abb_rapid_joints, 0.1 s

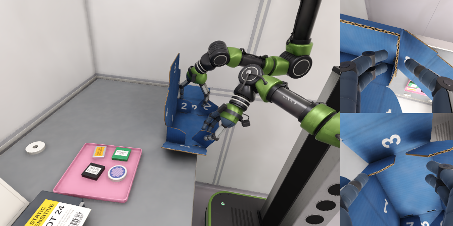R joints -19 -15 118 -24 -68 -142, 420 -150 87, 3 0 -100, -96 28 -3, 91, tips 0 -54 146, 12 54 147, -12 54 147. L joints -50 -21 118 -41 -105 -34, 350 75 79, 50 -13 -85, -3 99 -16, 26, tips 0 22 145, 12 -21 146, -12 -21 146. Torso joints 752. Base. Camera 412 665 512, 11 -84 -53, -98 -17 6
T_ROB_R: MoveAbsJ [-18.9,-15.1,117.7,-24.3,-68.4,-142.4], vmax, fine, tool0;
T_ROB_R: g_MoveTo 90.7;
T_ROB_R: Set_thumb [0.0,-54.1,145.6];
T_ROB_R: Set_index [11.5,53.8,146.7];
T_ROB_R: Set_middle [-11.5,53.6,146.8];
T_ROB_L: MoveAbsJ [-49.6,-20.8,117.7,-40.6,-105.0,-33.7], vmax, fine, tool0;
T_ROB_L: g_MoveTo 26.4;
T_ROB_L: Set_thumb [0.0,22.3,145.2];
T_ROB_L: Set_index [11.5,-21.1,146.3];
T_ROB_L: Set_middle [-11.5,-21.3,146.5];
Set_torso [751.8];
Set_base [0.0,0.0,0.0];

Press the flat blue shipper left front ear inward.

T_ROB_R: MoveAbsJ [-18.3,-14.4,116.5,-23.0,-69.3,-143.3], vmax, fine, tool0;
T_ROB_R: g_MoveTo 87.7;
T_ROB_R: Set_thumb [0.0,-51.2,147.1];
T_ROB_R: Set_index [11.5,53.7,146.4];
T_ROB_R: Set_middle [-11.5,53.7,146.7];
T_ROB_L: MoveAbsJ [-49.6,-20.7,117.7,-40.6,-105.0,-33.8], vmax, fine, tool0;
T_ROB_L: g_MoveTo 19.2;
T_ROB_L: Set_thumb [0.0,18.3,145.2];
T_ROB_L: Set_index [11.5,-17.1,146.3];
T_ROB_L: Set_middle [-11.5,-16.3,146.5];
